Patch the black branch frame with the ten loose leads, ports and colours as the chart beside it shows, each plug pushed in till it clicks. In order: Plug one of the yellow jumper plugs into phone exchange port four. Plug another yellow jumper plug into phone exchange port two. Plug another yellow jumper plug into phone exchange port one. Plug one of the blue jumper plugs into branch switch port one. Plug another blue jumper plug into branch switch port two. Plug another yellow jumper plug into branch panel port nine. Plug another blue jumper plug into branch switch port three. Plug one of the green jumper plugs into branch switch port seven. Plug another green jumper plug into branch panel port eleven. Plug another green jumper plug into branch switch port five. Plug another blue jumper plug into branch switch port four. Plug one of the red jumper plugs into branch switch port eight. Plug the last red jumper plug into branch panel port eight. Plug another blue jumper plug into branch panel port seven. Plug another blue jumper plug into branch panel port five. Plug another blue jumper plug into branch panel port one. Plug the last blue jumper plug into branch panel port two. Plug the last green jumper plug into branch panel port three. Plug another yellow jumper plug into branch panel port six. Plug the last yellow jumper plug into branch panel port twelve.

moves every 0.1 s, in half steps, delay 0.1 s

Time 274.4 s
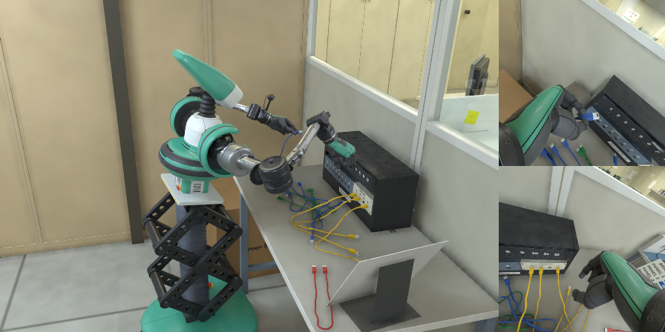C524 R593682657506598520596500473014t515526624i515567625m507544574r490540566l479539559e525656581 L556688771575548455459482411001t513464623i516442625m507455563r490458556l478458551e438660815

L496360480491494485500e508462497
L486354478491494485500e506458496
L479358478491492485500e508458493
L473364477490492484500e505462494
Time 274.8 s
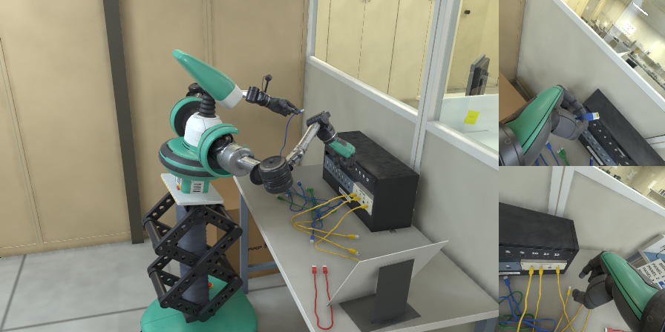C524 R593682657506598520596500473014t515526624i515567625m507544574r490540566l479539559e525656581 L556661768582538456461480410001t513464623i516442625m507455563r490458556l478458551e439653815

L473370477490494482500e506462492
L480372482492494483500
L489370486491494485500
L495374491491494485500
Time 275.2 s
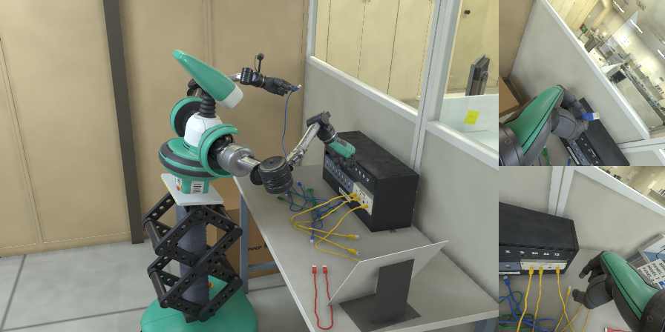C524 R593682657506598520596500473014t515526624i515567625m507544574r490540566l479539559e525656581 L551633764588525459463479409001t513464623i516442625m507455563r490458556l478458551e441645813

L497380492493494486500
L498394495494496489500e521458483
L497408497494496489500
L498434499495496491500
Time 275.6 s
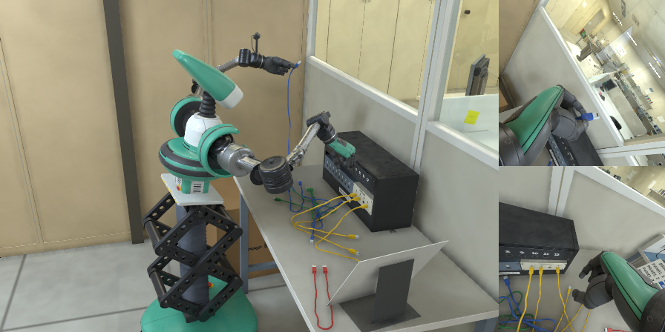C524 R593682657506598520596500473014t515526624i515567625m507544574r490540566l479539559e525656581 L551608762591515461465477409001t513464623i516442625m507455563r490458556l478458551e447637810

L498460499498498495500
L500480500
L500492500499500497500
hold
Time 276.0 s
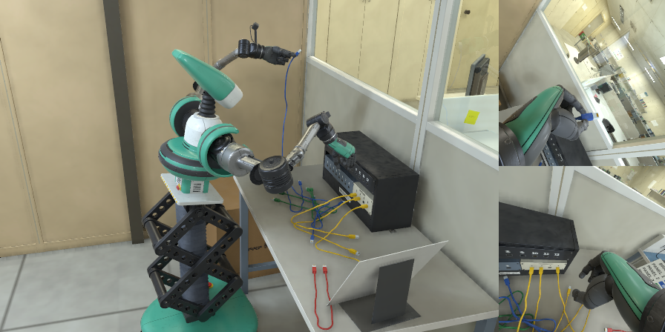C524 R593682657506598520596500473014t515526624i515567625m507544574r490540566l479539559e524656581 L551598762592511462465477409001t513464623i516442625m507455563r490458556l478458551e449633808

hold
hold
hold
hold
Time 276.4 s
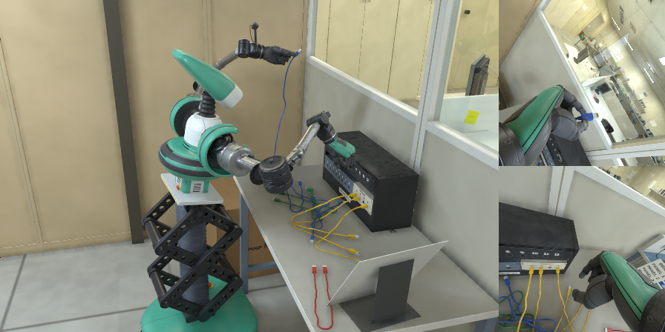C524 R593682657506598520596500473014t515526624i515567625m507544574r490540566l479539559e524656581 L551598762592510462465477409001t513464623i516442625m507455563r490458556l478458551e449633808

hold
hold
hold
hold
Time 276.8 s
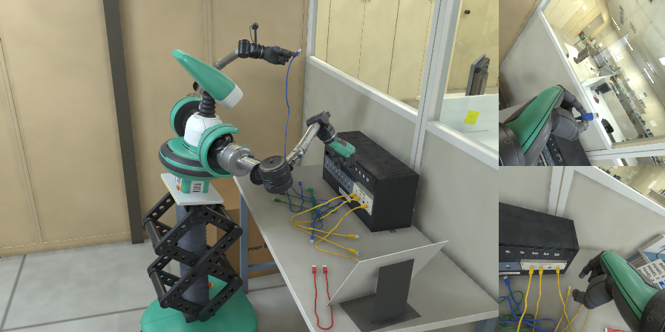C524 R593682657506598520596500473014t515526624i515567625m507544574r490540566l479539559e525656581 L551598762592510462465477409001t513464623i516442625m507455563r490458556l478458551e449633808

hold
hold
hold
hold
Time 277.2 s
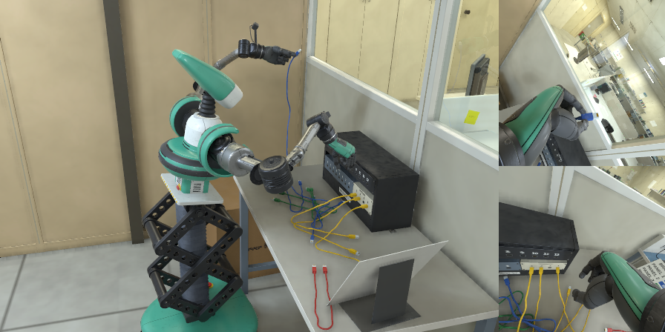C524 R593682657506598520596500473014t515526624i515567625m507544574r490540566l479539559e525656581 L551598762592510462465477409001t513464623i516442625m507455563r490458556l478458551e449633808

hold
hold
hold
hold
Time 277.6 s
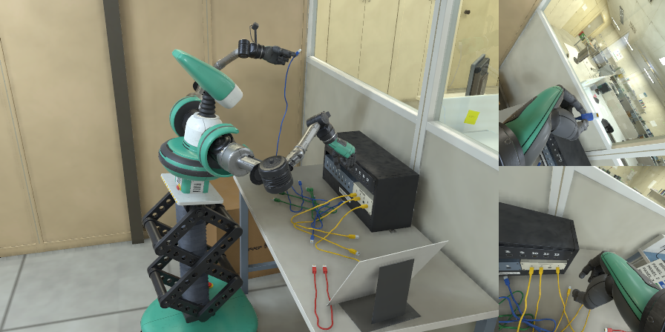C524 R593682657506598520596500473014t515526624i515567625m507544574r490540566l479539559e525656581 L551598762592510462465477409001t513464623i516442625m507455563r490458556l478458551e449633808

hold
hold
hold
hold
